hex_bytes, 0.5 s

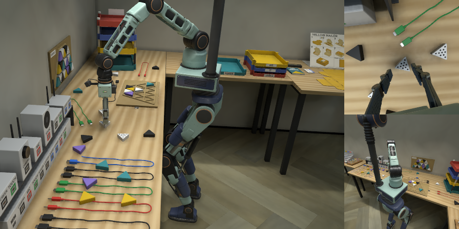R -275 734 1477, 1 100 1, -16 0 99, 64. Base. Camera 788, 3 43 90, 100 -7 0

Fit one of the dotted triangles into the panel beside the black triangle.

7FA7F88797FA7FD80289E800800800
